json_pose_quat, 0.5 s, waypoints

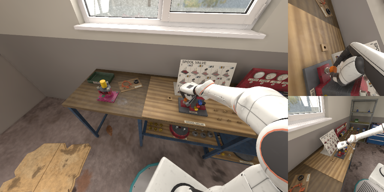R 626 225 107, 34 -17 -92, 49 87 2, 12, tips 21 42 177, 22 86 178, 9 64 89, -14 61 79, -32 59 72. Base. Camera 7 203 687, 56 40 -73, 58 -82 0
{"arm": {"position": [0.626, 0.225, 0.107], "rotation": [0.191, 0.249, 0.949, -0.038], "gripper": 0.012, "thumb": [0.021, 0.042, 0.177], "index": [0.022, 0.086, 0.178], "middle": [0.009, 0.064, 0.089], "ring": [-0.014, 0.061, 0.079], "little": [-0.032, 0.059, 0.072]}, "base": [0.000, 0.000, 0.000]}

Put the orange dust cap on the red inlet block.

{"arm": {"position": [0.623, 0.223, 0.092], "rotation": [0.190, 0.249, 0.949, -0.038], "gripper": 0.000, "thumb": [0.022, 0.050, 0.175], "index": [0.023, 0.077, 0.175], "ring": [-0.014, 0.062, 0.079], "little": [-0.031, 0.059, 0.072]}}
